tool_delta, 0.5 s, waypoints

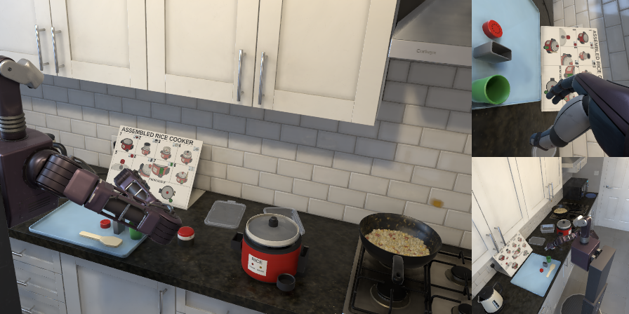R -289 829 1455, 46 85 24, -38 -5 92, 56, tips 12 5 105, 20 73 105, 6 74 106, -9 34 55, -18 33 50. Base. Camera 991, 2 40 92, 100 -5 0

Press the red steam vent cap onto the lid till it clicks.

R647614482476504458499t500500500i500500500m500500500r500500500l500500500 B500500500
